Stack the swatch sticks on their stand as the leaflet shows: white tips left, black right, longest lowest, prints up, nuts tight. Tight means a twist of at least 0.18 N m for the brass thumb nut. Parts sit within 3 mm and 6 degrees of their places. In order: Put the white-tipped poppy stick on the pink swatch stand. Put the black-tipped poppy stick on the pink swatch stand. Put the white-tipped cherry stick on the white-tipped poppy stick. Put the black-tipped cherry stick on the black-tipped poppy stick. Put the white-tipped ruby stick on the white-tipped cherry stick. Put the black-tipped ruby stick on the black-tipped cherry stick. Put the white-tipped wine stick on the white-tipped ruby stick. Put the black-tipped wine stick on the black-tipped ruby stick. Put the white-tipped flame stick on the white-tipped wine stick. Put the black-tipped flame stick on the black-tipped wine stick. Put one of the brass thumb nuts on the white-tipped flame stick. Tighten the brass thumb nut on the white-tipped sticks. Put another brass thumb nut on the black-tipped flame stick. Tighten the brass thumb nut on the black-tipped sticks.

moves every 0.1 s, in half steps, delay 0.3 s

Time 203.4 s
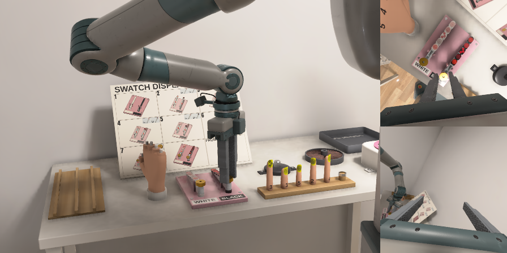C515 R625483560411507544538460584128e708552496 L519612528500600500543500590033e447518493

L500498497500362500500
L502498499500362500500
L500498497500360500500
L499498498500360500500
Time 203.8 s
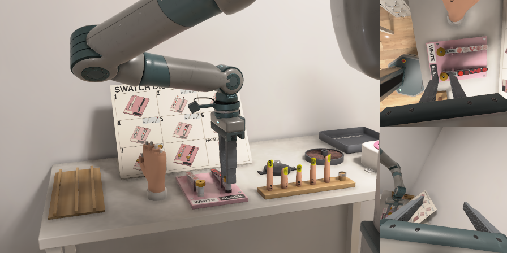C515 R625483560411507544538460584128e708552496 L519612528500600500464500593033e447522490

L502498499500360500500
L502498499500362500500
L502498499500362500500e508524487
L500498497500362500500
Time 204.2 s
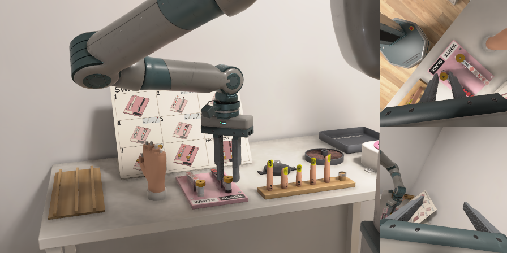C515 R625483560411507544538460584128e708552495 L519612528500600500408500538033e447525488

L500500497500360500500
L500500497500360500500
L500498497500360500500
L500498497500362500500
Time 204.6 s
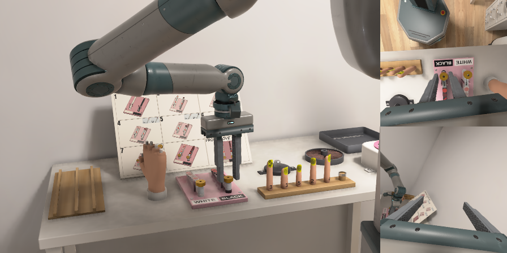C515 R625483560411507544538460584128e708552495 L519612528500600500408500460033e448529485

L500498497500382500500e511526484
L502498499500424500500
hold
hold
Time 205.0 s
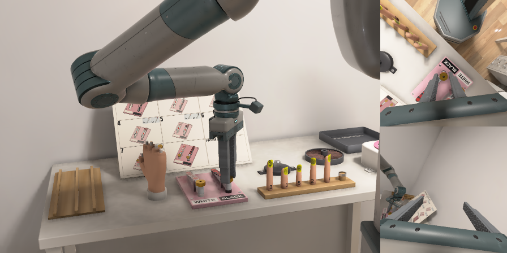C515 R625483560411507544538460584128e708552495 L519612528500600500466500406033e450534481

L500498497501498502467
hold
hold
L502498499500500500500
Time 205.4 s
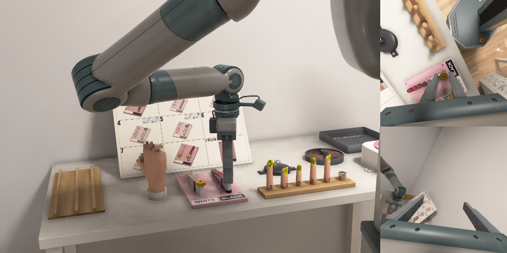C515 R625483560411507544538460584128e708552495 L519612529500600500489500401032e450536479

L502498499500520500500
L502498499500562500500
L502498499500602500500
L502498499500626500500
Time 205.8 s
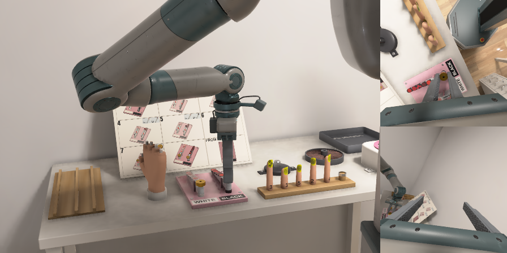C515 R625483560411507544538460584128e708552495 L519612528500600500489500401024e451536480

L502498499500636500500
L502498499500638500500
L502498499500640500500
L502498499500640500500
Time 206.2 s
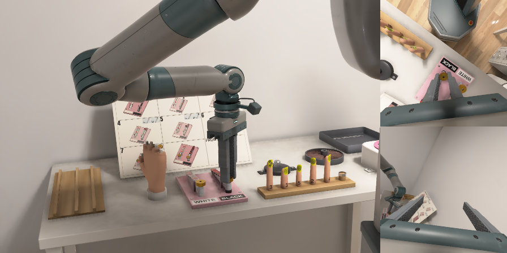C515 R625483560411507544538460584128e708552495 L519612528500600500437500422024e449533482

L502498499500640500500
L502498499500638500500
L502498499500638500500e498474524
L502498499500638500500
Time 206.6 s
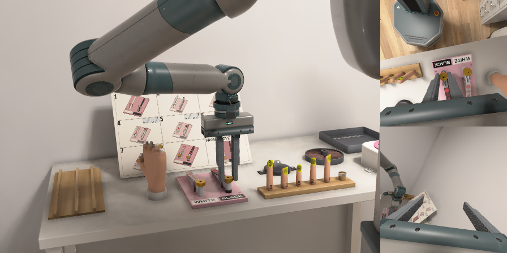C515 R625483560411507544538460584128e708552495 L519612528500600500400500492024e448528485

L502498499500640500500
L502498499500640500500
L502498499500638500500
L502498499500638500500
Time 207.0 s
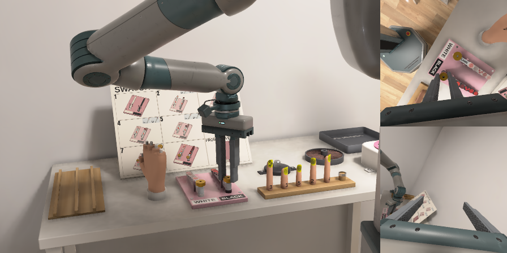C515 R625483560411507544538460584128e708552495 L519612528500600500425500567024e447524489

L502498499500638500500
L502498499500640500500
L502498499500640500500
L502498499500640500500
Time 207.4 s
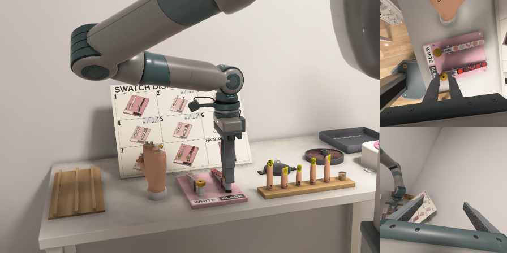C515 R625483560411507544538460584128e708552495 L519612528500600500496500600024e447521491

L502498499500638500500e503480520
L502498499500638500500
L502498499500638500500
L502498499500640500500
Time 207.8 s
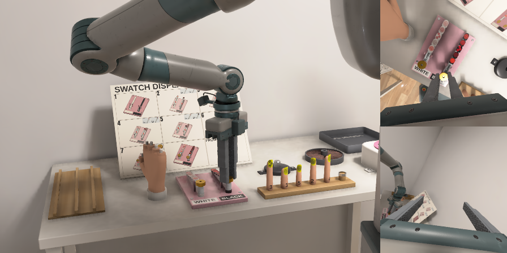C515 R625483560411507544538460584128e708552495 L519612528500600500570500571024e447518494

L502498499500640500500
L502498499500640500500
L502498499500618500500
L502498499500576500500
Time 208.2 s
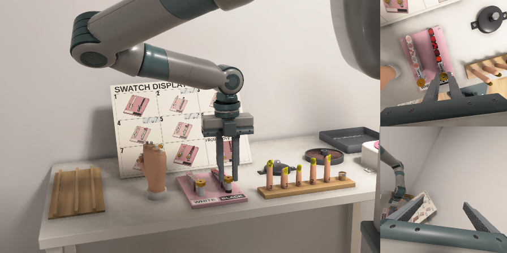C515 R625483560411507544538460584128e708552495 L519612528500600500600500499024e447515496

hold
hold
hold
hold
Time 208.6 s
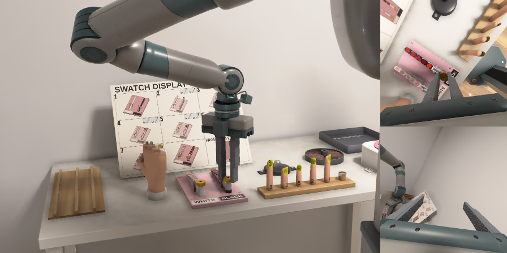C515 R625483560411507544538460584128e708552495 L519612528500600500581500441024e447512498

L502498499502500499510
L502498499502500499509
L500498497500496500500
L500498497500460500500
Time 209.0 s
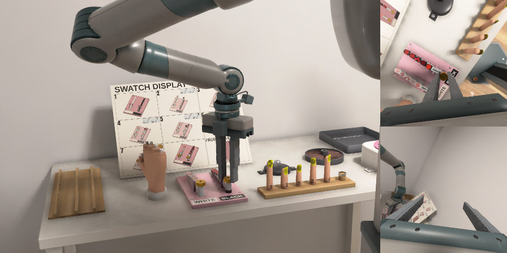C515 R625483560411507544538460584128e708552495 L519612528500600500580500439026e447512498

L500498497500416500500
L500500497500382500500
L500500497500368500500e501514492
L500498497500364500500
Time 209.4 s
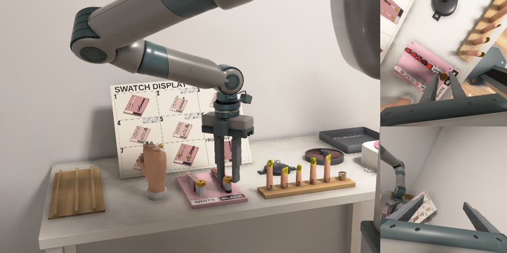C515 R625483560411507544538460584128e708552495 L520612529500600500586500449033e447512498

L502498499500362500500
L500498497500362500500
L500498497500360500500
L502498499500360500500
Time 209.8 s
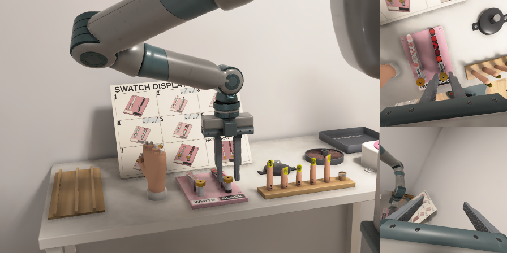C515 R625483560411507544538460584128e708552495 L519612528500600500598500522033e447515496

L502498499500362500500
L502500499500362500500
L500500497500362500500
L500498497500362500500e503518490
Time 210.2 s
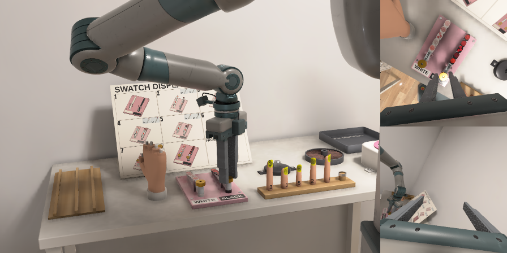C515 R625483560411507544538460584128e708552495 L519612528500600500551500586033e447518493

L500498497500362500500
L502498499500362500500
L502498499500360500500
L500498497500360500500
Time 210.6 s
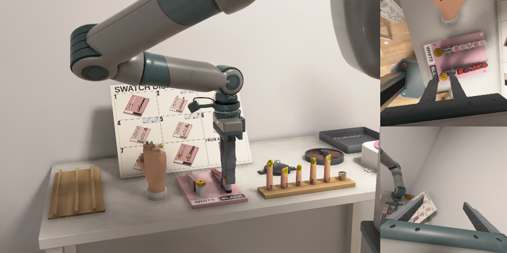C515 R625483560411507544538460584128e708552495 L519612528500600500474500597033e447521491

L500498497500360500500
L500498497500362500500
L500498497500362500500e508522487
L502498499500362500500
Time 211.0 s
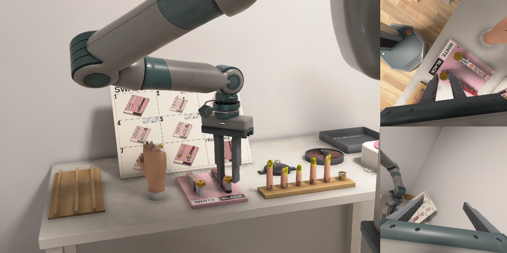C515 R625483560411507544538460584128e708552496 L519612528500600500412500548033e447524488

L500498500500362500500
L500500497500362500500
L500500497500362500500
L500498497500360500500
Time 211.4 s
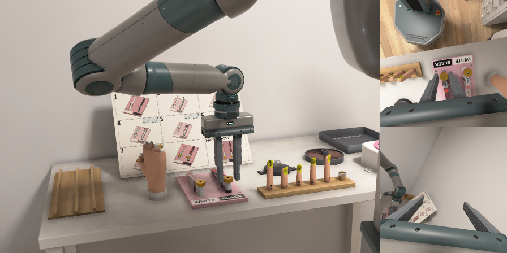C515 R625483560411507544538460584128e708552496 L520612528500600500405500470033e448528485

L502498499500366500500e511530482
L499498498500402500500
L502498499500446500500
hold
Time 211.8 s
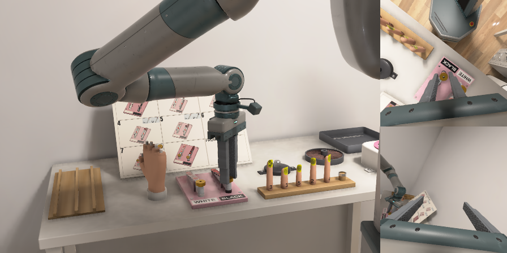C515 R625483560411507544538460584128e708552495 L519612528500600500456500410033e450533481

L500498497500494500466
hold
hold
hold
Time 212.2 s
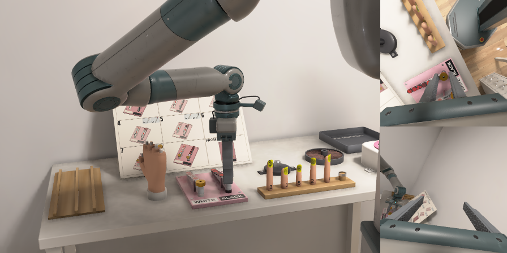C515 R625483560411507544538460584128e708552495 L519612528500600500488500401033e450536480

L502498499501506502500
L502498499501540502500
L502498499500584500500
L502498499500618500500
L502498499500632500500
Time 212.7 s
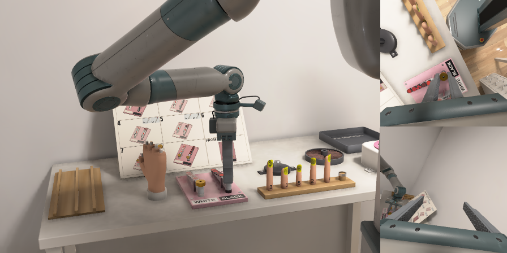C515 R625483560411507544538460584128e708552495 L519612528500600500488500401025e450536480

L502498499500636500500
L502498499500638500500
L502498499500640500500
L502498499500640500500
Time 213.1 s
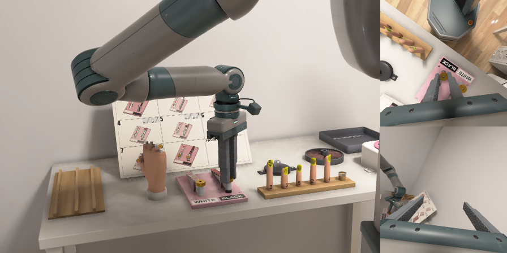C515 R625483560411507544538460584128e708552495 L519612528500600500436500423025e449532482

L502498499500640500500
L502498499500638500500
L502498499500638500500e497474522
L502498499500638500500
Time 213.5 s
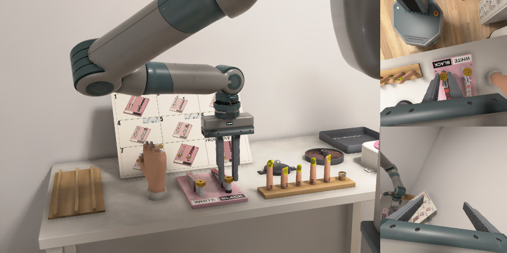C515 R625483560411507544538460584128e708552495 L519612528500600500400500493025e448528486

L502498499500640500500
L502498499500640500500
L502498499500640500500
L502498499500638500500
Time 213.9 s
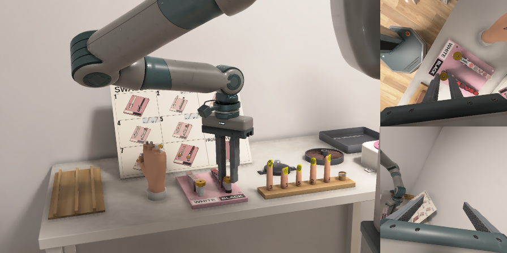C515 R625483560411507544538460584128e708552495 L519612528500600500426500567025e447524489

L502498499500638500500
L502498499500638500500
L502498499500640500500
L502498499500640500500
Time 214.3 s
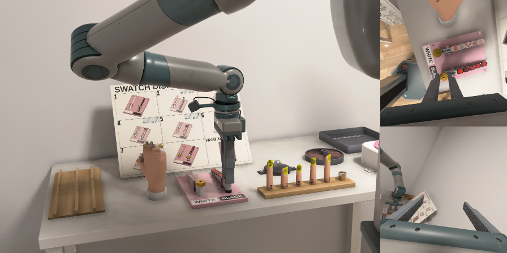C515 R625483560411507544538460584128e708552495 L519612528500600500498500600025e447520492

L502498499500640500500e503480520
L502498499500638500500
L502498499500638500500
L502498499500640500500
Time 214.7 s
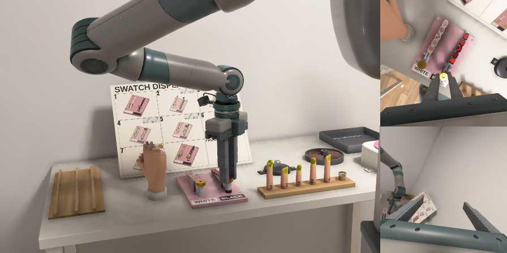C515 R625483560411507544538460584128e708552495 L519612528500600500571500571025e447517494

L502498499500640500500
L500498497500634500500
L500498497500598500500
L500498497500556500500
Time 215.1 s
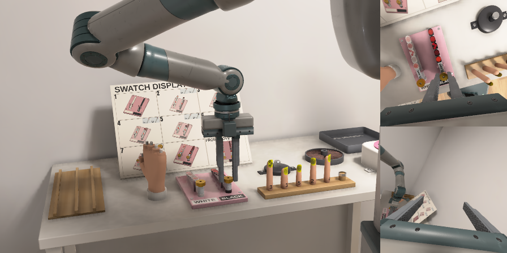C515 R625483560411507544538460584128e708552495 L519612529500600500600500498024e447514497

hold
hold
hold
hold
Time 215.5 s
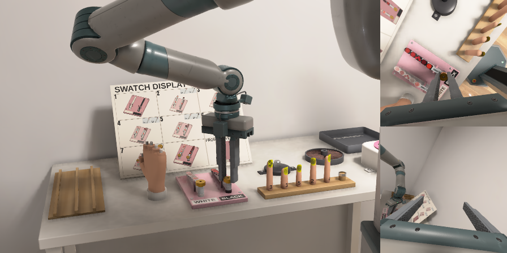C515 R625483560411507544538460584128e708552495 L519612528500600500581500441023e447512498

hold
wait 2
L502498499500502500512
hold
hold
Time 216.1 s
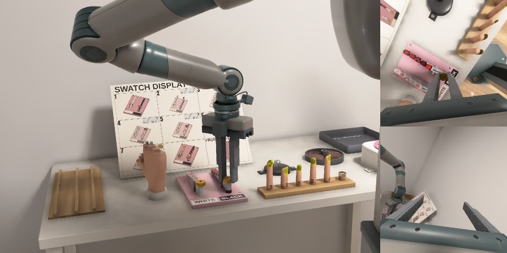C515 R625483560411507544538460584128e708552495 L519612528500600500579500439023e447512498

hold
L500496497
L500480497
L500456497
L498424504509488496500
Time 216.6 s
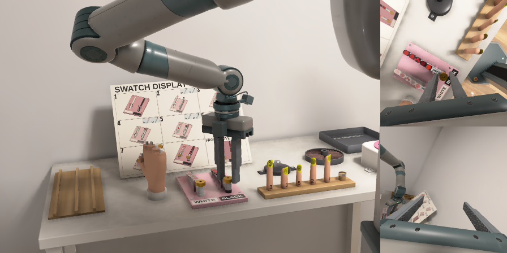C515 R625483560411507544538460584128e708552495 L519612529500600500579500438035e447512498

L492398513517472490500
L478386531527456483500
L460384547535448479500
L440396564539444481500
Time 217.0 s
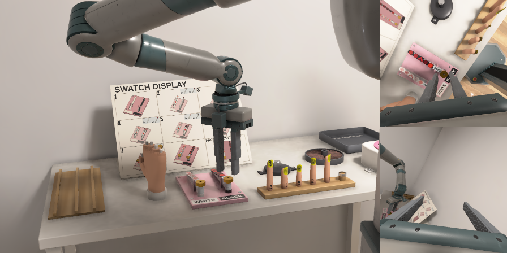C515 R625483560411507544538460584128e708552495 L519605529501600502581500441035e445509497

L427408576541444485500
L415422588543442488500
L407432593544442492500
L401444595545442497500
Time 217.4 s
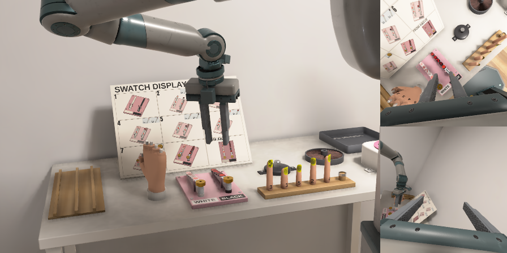C515 R625483560410507544538460584128e708552495 L512586537508597523595500468035e437497484

L395450597544442499500
L393460597545442504500
L390466597545442507500
L395472593543446511500
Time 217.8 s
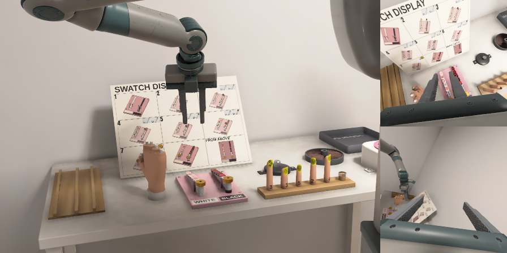C515 R625483560411507544538460584128e708552495 L496576553499588548600500501035e432489473

L400478584540450513500
L418484568531460512500
L438490551522472509500e512520533
L463492530
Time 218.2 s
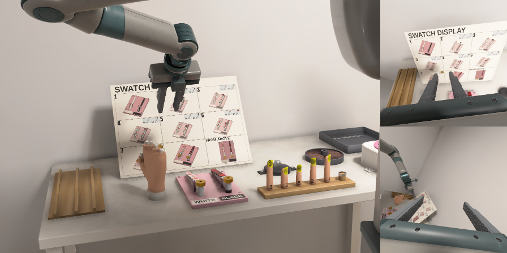C515 R625483560411507544538460584128e708552496 L477570569478573564594500533035e432489473

L482494513
L494496502
hold
hold
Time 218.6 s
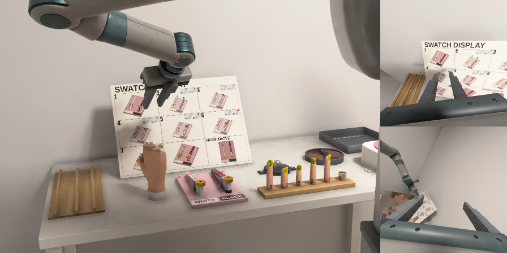C515 R625483560411507544538460584128e708552496 L467569577464564568588499547035e434492478

hold
hold
hold
hold
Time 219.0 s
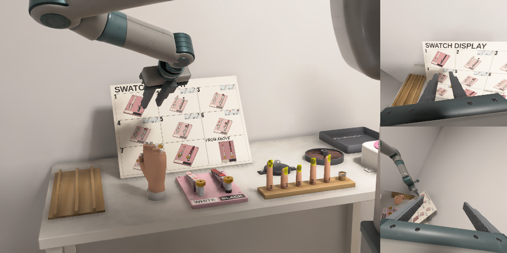C515 R625483560411507544538460584128e708552496 L466569578464564568588499547035e434492478

hold
hold
hold
hold
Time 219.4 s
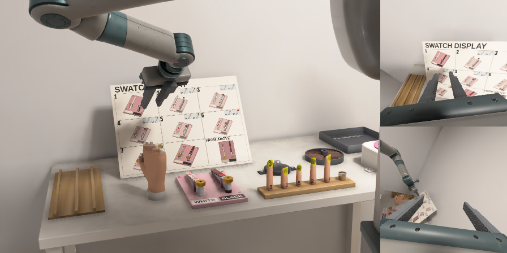C515 R625483560411507544538460584128e708552496 L466569578464564568588499547035e434492478

done
